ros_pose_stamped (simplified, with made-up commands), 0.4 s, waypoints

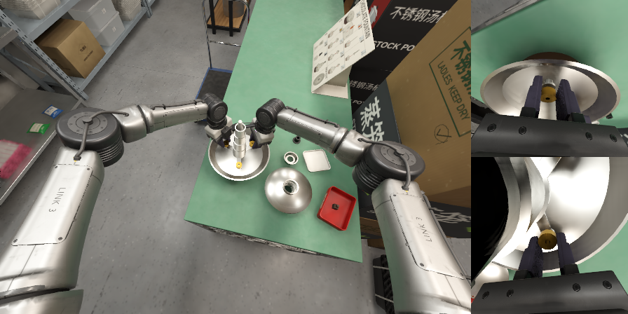R 590 -56 92, -7 18 -98, 93 36 0, 24. L 590 75 93, -13 -15 -98, 77 -64 0, 24. Base. Camera 221 4 716, 43 3 -90, 6 -100 0
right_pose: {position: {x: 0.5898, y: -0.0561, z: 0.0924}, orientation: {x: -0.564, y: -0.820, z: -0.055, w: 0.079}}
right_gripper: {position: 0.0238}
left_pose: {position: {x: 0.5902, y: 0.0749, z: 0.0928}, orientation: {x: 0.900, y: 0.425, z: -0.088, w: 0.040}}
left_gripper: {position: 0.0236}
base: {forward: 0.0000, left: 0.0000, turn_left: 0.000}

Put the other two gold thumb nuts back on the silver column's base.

right_pose: {position: {x: 0.5794, y: -0.0550, z: 0.0913}, orientation: {x: -0.843, y: -0.529, z: -0.082, w: 0.049}}
right_gripper: {position: 0.0000}
left_pose: {position: {x: 0.5943, y: 0.0644, z: 0.0917}, orientation: {x: 0.995, y: 0.039, z: -0.097, w: 0.002}}
left_gripper: {position: 0.0004}
base: {forward: 0.0000, left: -0.0001, turn_left: 0.000}
